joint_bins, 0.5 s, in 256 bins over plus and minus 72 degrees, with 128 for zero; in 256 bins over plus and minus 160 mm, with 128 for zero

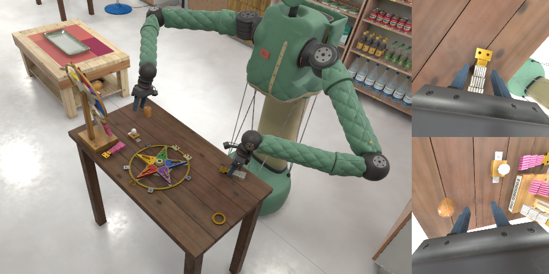R joints 78 63 -89 115 -115 75 -50, 743 -352 107, 29 -5 -96, 93 26 27, 47. L joints 48 58 -64 124 -113 75 -1, 626 215 37, 14 -25 -96, -88 -48 0, 49. Torso joints 681. Base. Camera 1505 829 1159, -55 -50 -66, -72 69 8

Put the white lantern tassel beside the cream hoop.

128 128 128 128 128 128 128 109 126 128 127 127 126 126 127 114 128 128 128 128
